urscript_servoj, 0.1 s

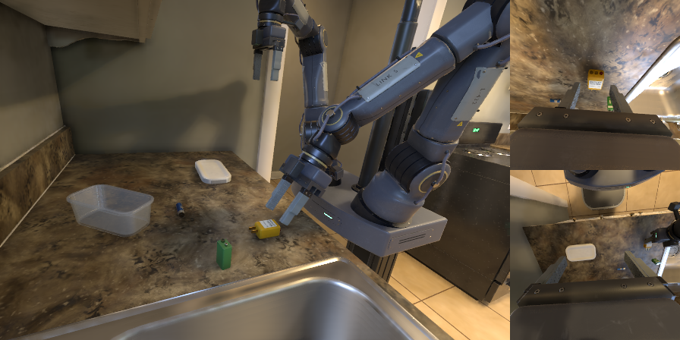R joints -50 10 -17 76 -14 105 31, 358 -118 334, 0 0 -100, 0 100 0, 110. L joints -9 13 5 131 -75 26 75, 432 169 54, 53 0 -85, 1 100 1, 56. Torso joints 511. Camera 689 566 307, -41 -85 -33, -91 40 9
servoj([-0.8774, 0.1769, -0.2966, 1.3281, -0.2480, 1.8328, 0.5386]) # right
rq_move(0) # right
servoj([-0.1616, 0.2246, 0.0932, 2.2826, -1.3160, 0.4593, 1.3030]) # left
rq_move(125) # left
set_torso([0.511])

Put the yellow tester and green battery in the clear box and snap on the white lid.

servoj([-0.8762, 0.1786, -0.2971, 1.3268, -0.2475, 1.8326, 0.5373]) # right
servoj([-0.1623, 0.2591, 0.0759, 2.2753, -1.3779, 0.4429, 1.3585]) # left
